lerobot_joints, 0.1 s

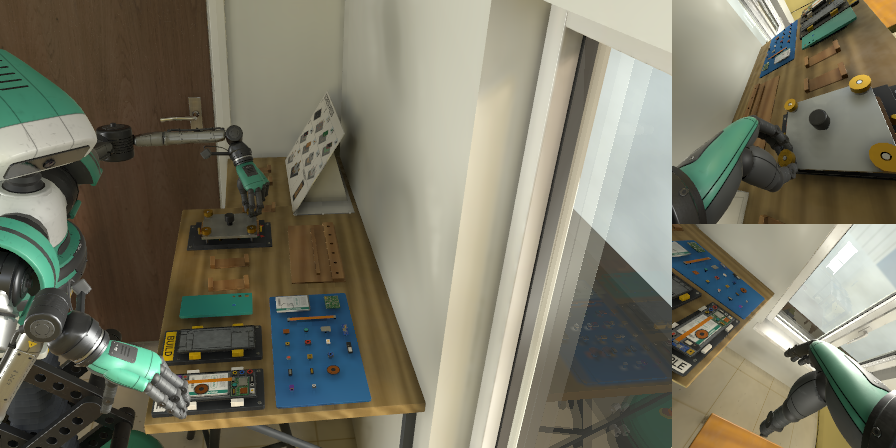R joints -4 46 60 135 71 -109 5, 322 -435 1029, 0 0 -100, 100 0 0, 96, tips 15 -12 123, 21 106 124, 4 106 125, -13 107 122, -28 104 102. L joints 62 78 -52 78 117 -74 -70, 495 446 905, 2 0 -100, -47 88 -1, 18, tips 19 -30 124, 24 -63 125, 6 -64 125, -10 -43 56, -22 -42 51. Torso joints 222. Base. Camera 507 -1190 1761, 13 87 -48, 99 -13 3
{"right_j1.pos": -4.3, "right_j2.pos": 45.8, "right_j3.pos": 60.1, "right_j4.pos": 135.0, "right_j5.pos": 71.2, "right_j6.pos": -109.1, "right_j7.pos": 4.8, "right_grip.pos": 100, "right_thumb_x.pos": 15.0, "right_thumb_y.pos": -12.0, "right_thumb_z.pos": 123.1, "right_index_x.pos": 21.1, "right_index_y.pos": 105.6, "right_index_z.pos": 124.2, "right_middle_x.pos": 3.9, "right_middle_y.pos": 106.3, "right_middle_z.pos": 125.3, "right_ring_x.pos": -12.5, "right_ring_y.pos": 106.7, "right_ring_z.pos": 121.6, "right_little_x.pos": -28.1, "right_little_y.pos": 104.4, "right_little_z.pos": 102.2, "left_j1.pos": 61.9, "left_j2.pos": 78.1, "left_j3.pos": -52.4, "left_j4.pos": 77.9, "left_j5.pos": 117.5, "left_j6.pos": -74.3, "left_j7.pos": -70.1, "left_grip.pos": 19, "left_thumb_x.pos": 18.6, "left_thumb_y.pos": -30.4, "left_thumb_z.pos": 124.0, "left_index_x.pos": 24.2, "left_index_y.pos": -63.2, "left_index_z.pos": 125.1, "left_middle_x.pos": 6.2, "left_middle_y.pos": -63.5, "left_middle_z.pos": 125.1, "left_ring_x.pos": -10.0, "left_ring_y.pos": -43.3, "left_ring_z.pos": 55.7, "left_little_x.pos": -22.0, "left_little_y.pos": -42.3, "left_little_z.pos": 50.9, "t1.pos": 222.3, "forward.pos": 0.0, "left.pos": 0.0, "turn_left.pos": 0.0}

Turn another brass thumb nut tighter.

{"right_j1.pos": -4.3, "right_j2.pos": 45.9, "right_j3.pos": 60.1, "right_j4.pos": 135.0, "right_j5.pos": 71.2, "right_j6.pos": -109.1, "right_j7.pos": 4.9, "right_grip.pos": 100, "right_thumb_x.pos": 14.9, "right_thumb_y.pos": -12.0, "right_thumb_z.pos": 123.1, "right_index_x.pos": 21.1, "right_index_y.pos": 105.6, "right_index_z.pos": 124.3, "right_middle_x.pos": 3.9, "right_middle_y.pos": 106.3, "right_middle_z.pos": 125.3, "right_ring_x.pos": -12.6, "right_ring_y.pos": 106.7, "right_ring_z.pos": 121.6, "right_little_x.pos": -28.2, "right_little_y.pos": 104.3, "right_little_z.pos": 102.2, "left_j1.pos": 62.0, "left_j2.pos": 77.9, "left_j3.pos": -52.4, "left_j4.pos": 77.6, "left_j5.pos": 117.4, "left_j6.pos": -74.7, "left_j7.pos": -70.5, "left_grip.pos": 20, "left_thumb_x.pos": 18.1, "left_thumb_y.pos": -29.6, "left_thumb_z.pos": 124.0, "left_index_x.pos": 23.8, "left_index_y.pos": -63.9, "left_index_z.pos": 125.0, "left_middle_x.pos": 6.2, "left_middle_y.pos": -64.3, "left_middle_z.pos": 124.9, "left_ring_x.pos": -10.3, "left_ring_y.pos": -42.7, "left_ring_z.pos": 55.9, "left_little_x.pos": -21.5, "left_little_y.pos": -41.9, "left_little_z.pos": 51.1, "t1.pos": 222.3, "forward.pos": 0.1, "left.pos": 0.0, "turn_left.pos": 0.0}
